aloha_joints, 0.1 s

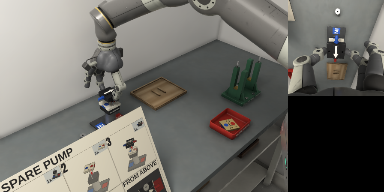R joints 10 57 -14 66 -6 70 -15, 725 -215 154, 0 0 -100, 87 -49 0, 53, tips 0 -40 176, 30 94 176, 0 37 178, -30 95 176. Torso joints 833. Base. Camera 346 670 803, 22 -79 -57, -96 -29 3
[0.182, 0.990, -0.241, 1.143, -0.100, 1.216, -0.256, 0.35, 0.000, -0.040, 0.176, 0.030, 0.094, 0.176, 0.000, 0.037, 0.178, -0.030, 0.095, 0.176, 0.833, 0.000, 0.000, 0.000]

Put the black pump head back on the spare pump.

[0.182, 0.994, -0.240, 1.143, -0.099, 1.212, -0.255, 0.25, 0.000, -0.032, 0.174, 0.030, 0.094, 0.176, 0.000, 0.025, 0.175, -0.030, 0.095, 0.177, 0.833, 0.000, 0.000, 0.000]
